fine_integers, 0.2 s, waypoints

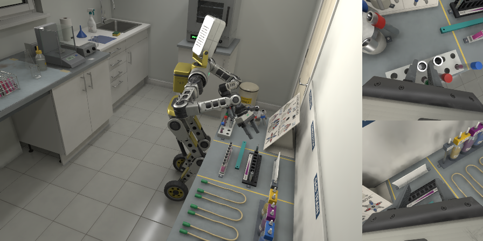R 419 -546 1050, 61 -35 -71, -50 -87 0, 64. L 322 -105 877, 44 -37 -82, -64 -77 0, 25. Base. Camera 210 -1793 1886, -12 83 -55, 98 19 6
41911,-54619,104987,26428,-7001,10912,6409,32169,-10499,87673,26480,-9564,8285,2515,0,0,0

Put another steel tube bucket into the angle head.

41893,-54581,104984,26428,-7000,10913,6410,32180,-10481,89334,26481,-9565,8281,1828,2,1,-5
